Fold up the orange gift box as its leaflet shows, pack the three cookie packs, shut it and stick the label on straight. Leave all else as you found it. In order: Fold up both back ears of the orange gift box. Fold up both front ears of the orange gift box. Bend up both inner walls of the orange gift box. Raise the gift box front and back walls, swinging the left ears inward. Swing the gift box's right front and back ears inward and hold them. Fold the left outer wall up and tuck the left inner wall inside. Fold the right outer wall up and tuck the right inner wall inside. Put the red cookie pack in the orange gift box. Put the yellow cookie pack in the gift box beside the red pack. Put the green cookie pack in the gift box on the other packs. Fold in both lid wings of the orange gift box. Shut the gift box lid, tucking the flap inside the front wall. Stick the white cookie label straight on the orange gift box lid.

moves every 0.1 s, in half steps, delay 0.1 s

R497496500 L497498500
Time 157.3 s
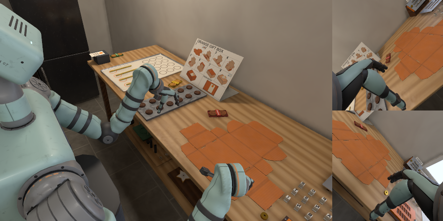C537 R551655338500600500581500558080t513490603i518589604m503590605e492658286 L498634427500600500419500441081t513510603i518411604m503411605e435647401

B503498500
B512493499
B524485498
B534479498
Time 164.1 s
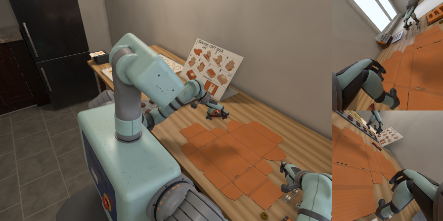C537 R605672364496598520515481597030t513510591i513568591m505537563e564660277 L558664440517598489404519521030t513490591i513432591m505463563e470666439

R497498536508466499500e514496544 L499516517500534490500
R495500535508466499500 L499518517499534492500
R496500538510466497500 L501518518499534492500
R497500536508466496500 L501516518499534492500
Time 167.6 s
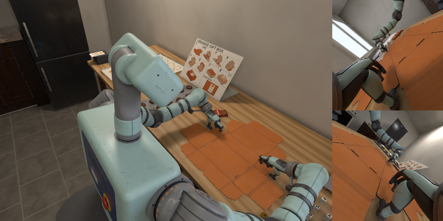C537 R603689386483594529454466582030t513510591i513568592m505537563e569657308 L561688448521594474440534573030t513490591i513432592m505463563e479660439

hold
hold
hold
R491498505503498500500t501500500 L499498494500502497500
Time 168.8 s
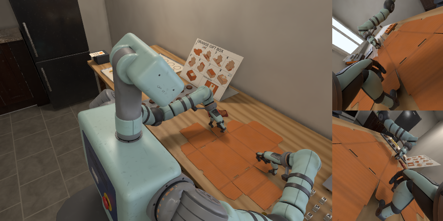C537 R601686389497599511451489586031t513509591i513568592m505537563e571654309 L562686446509599493438511577032t512492591i513432592m505463563e481658441

R486480517471500479500 L511480480529500521500t501496498
R482482519471500479500 L513482477529502521500
R483484522472500480500t500504498 L514484476528500520500
R481486524478500485500t500504498 L515486474522500515500t500495498
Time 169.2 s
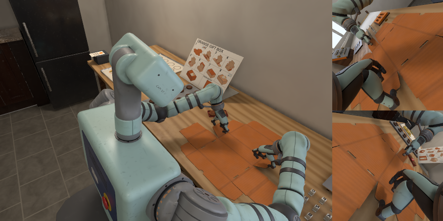C537 R600682391512599488451516586031t513508591i513568592m505537563e574647315 L564682444493599515438484577031t513491591i513432592m505463563e486652441

R481486524486500492500 L517488472515500510500
R480488525492500497500t500504498 L518490471506500505500
R480492528500500500500 L518492471499500502500
R480494528506500505500 L518496471491500495500
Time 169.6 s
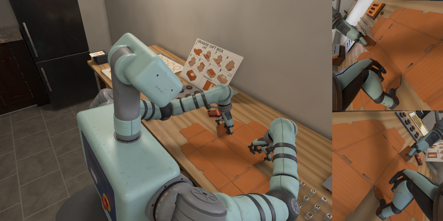C537 R597678395520595476453531583030t512510590i513568592m505537563e575642322 L567678439486595528440469574029t512489590i513432592m505463563e492648439

R482496526513500510500 L517498472485500490500
R483498525522500515500 L516500477480500487500t502500500
R485500522526500518500t500499500 L515500478475500483500
R486502517529500521500 L512502479471500479500t501502500
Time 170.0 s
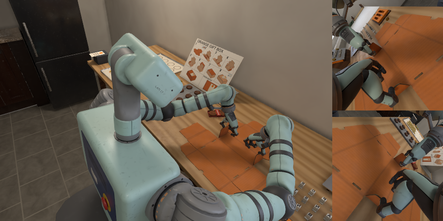C537 R592676402515598485451520585026t513514590i513568592m505537563e573643324 L571676433491598519439480576026t513486590i513432592m505463563e494648437

R488504516531500522500t500497501 L509504482469500478500t501503500
R490508513531500522500 L506506487469500478500t501504501e488530483
R493510509529500521500t500496501 L506510489471500479500
R494516508522500517500 L507518488476500486500t502505501
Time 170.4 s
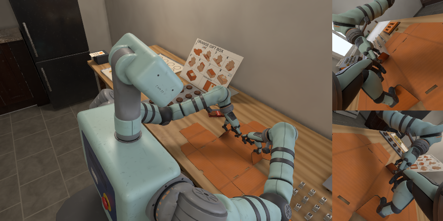C537 R589676406500600507450494586026t513514590i513568592m505537563e571649322 L574676429506600497438506578026t512486590i513432592m505463563e491653435

R491520511516502515500t500495500 L507520488480500489500e495512493
R490518510514500511500 L504516488485500490500t500502500e493508499
R489518507515500510500 L502518488486500489500e492510497
R492516504515500510500i500503499 L499516492487500487500i499496499
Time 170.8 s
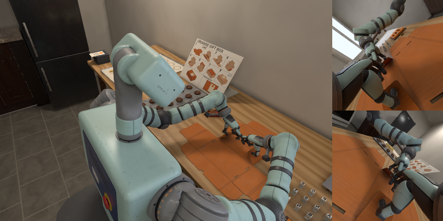C537 R588681408488597521452476584030t513509591i513566592m505537563e568654321 L576681427515597482439524576030t514491591i513435592m505463563e489657434

R494516501514500508500i500504499 L499516494489500488500
R498516499511500506500 L500516497489500491500i500496499
R500514497508500503500i500503500 L498512499492500494500e496502502
R498510499504500501500t500500499i500501500 L497510500t499500499i500499500e495498509
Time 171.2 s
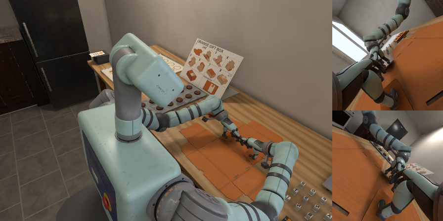C537 R587684409482593531454464581031t513509591i513569591m505537563e565658320 L576684425523593472441536573032t513491591i513431591m505463563e487660432

R498506499i500499500 L497508500i500501500e498496506
R498504499 L497504500t499499499e502496501
R500498497t500500499 L497496500e503494502
R506464489494500498500 L490464510505500504500
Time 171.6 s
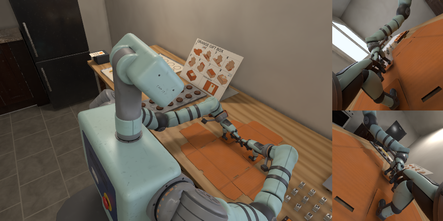C537 R587686409482593533454462580031t513510591i513569591m505537563e564659320 L576686426524593471442538572031t513490591i513431591m505463563e486660433

R516428477488500493500 L483428522509500507500
R524416460488500493500 L471418536511500509500
R525426446491500495500t501500500 L458428543509500507500
R495460429497500498500t501500500 L432458518503500502500t500501500
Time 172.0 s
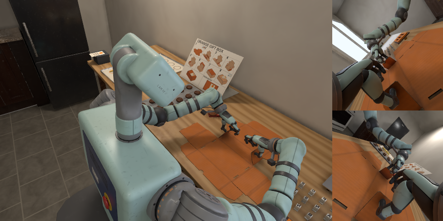C537 R591675404485595527453469583030t513510591i513569591m505537563e569654316 L573675431520595477440531574030t512490591i513431591m505463563e484656440

R457492415502500501500t500499500e486540418 L406490487498500499500
R438504408503500502500t499500500 L393506474496502499500
R435508408503498502500 L390508471494502498500
R437510409505498504500 L393508471e404542493
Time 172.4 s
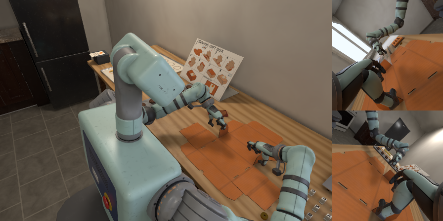C537 R585670387487595527453470583030t513510591i513569591m505537563e568659299 L554670431519596478440530574031t512490591i513431591m505463563e468661445

R438510410503500505500 L394510472494502498500e404536485
R440510412503500505500 L396512474494502498500e401528483
R443518417 L403518474494500498500e406524477
R458546441502498504500 L431544481e430528463
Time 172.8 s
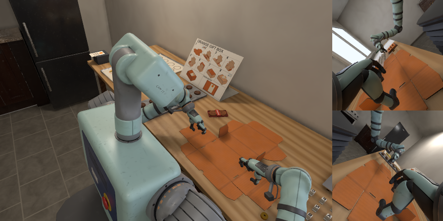C537 R571673368485594530454467582030t512510591i513569591m505537563e559666278 L531673426522594475441533573031t512490591i513431591m505463563e446669443

R478566470 L465566490e461528456
R492548488 L487550497e484518472
R497518498
L498500499
